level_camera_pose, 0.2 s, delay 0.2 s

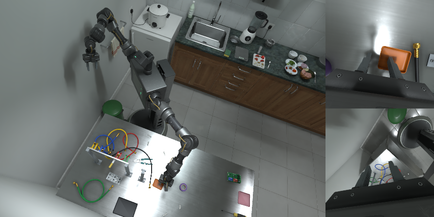R -417 1120 953, -6 95 -30, 82 22 53, 50. L 199 1557 157, -12 95 -28, -92 0 40, 46. Base. Camera 1575, 11 87 49, 99 -12 0
R396780488494595470582522553050 L550889289488595472408500540046 B500500500

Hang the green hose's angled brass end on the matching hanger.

L549886290488595472408500540050
